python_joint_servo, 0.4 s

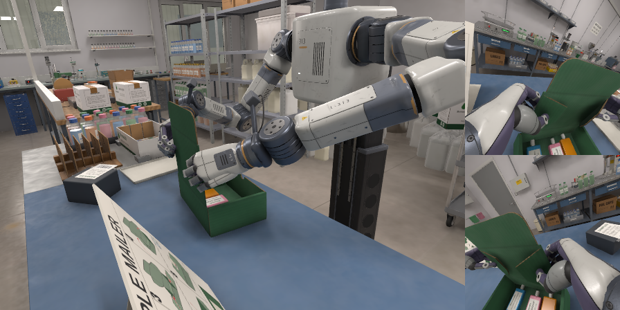R joints 25 22 -27 104 53 -52 49, 574 -17 172, -3 85 -53, 100 4 0, 12, tips 16 39 120, 21 65 123, 4 68 124, -12 70 122, -27 72 109. L joints 81 63 -108 106 11 -2 137, 573 163 172, 7 -85 -53, -100 -8 -1, 1, tips 15 -41 122, 22 -57 124, 6 -57 122, -13 -57 121, -28 -58 109. Torso joints 777. Base. Camera 743 761 428, -37 -86 -35, -91 41 -5
right.servo_j([0.431, 0.388, -0.465, 1.810, 0.929, -0.912, 0.855])
right.gripper.move(0.012)
right.move_thumb(0.016, 0.039, 0.120)
right.move_index(0.021, 0.065, 0.123)
right.move_middle(0.004, 0.068, 0.124)
right.move_ring(-0.012, 0.070, 0.122)
right.move_little(-0.027, 0.072, 0.109)
left.servo_j([1.413, 1.108, -1.889, 1.843, 0.189, -0.031, 2.396])
left.gripper.move(0.001)
left.move_thumb(0.015, -0.041, 0.122)
left.move_index(0.022, -0.057, 0.124)
left.move_middle(0.006, -0.057, 0.122)
left.move_ring(-0.013, -0.057, 0.121)
left.move_little(-0.028, -0.058, 0.109)
torso.move(0.777)
base.move(0.000, 0.000, 0.000)

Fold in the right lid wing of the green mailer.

right.servo_j([0.452, 0.362, -0.479, 1.780, 0.913, -0.910, 0.856])
right.gripper.move(0.000)
right.move_thumb(0.017, 0.054, 0.116)
right.move_index(0.020, 0.050, 0.120)
right.move_middle(0.004, 0.059, 0.123)
right.move_ring(-0.012, 0.062, 0.122)
right.move_little(-0.027, 0.064, 0.109)
left.servo_j([1.407, 1.101, -1.893, 1.836, 0.190, -0.033, 2.396])
left.gripper.move(0.000)
left.move_thumb(0.012, -0.056, 0.116)
left.move_index(0.021, -0.046, 0.119)
left.move_middle(0.004, -0.048, 0.116)
left.move_ring(-0.012, -0.054, 0.120)
